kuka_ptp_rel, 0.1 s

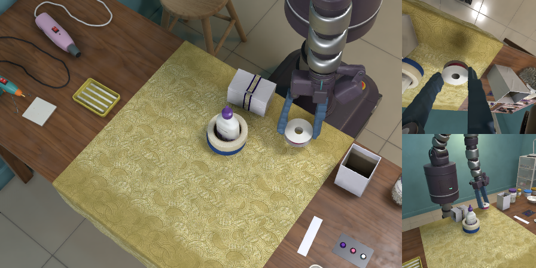R joints -26 16 4 34 2 -8 -12, 448 210 80, 29 17 -94, -50 87 0, 74. Torso joints 277. Camera 1160 486 1448, -34 -33 -88, -61 79 -6

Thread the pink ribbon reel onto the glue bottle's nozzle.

PTP_REL {A1 2.12, A2 -0.97, A3 -0.28, A4 0.08, A5 -0.82, A6 0.81, A7 -0.16}
GRIP(55.0)
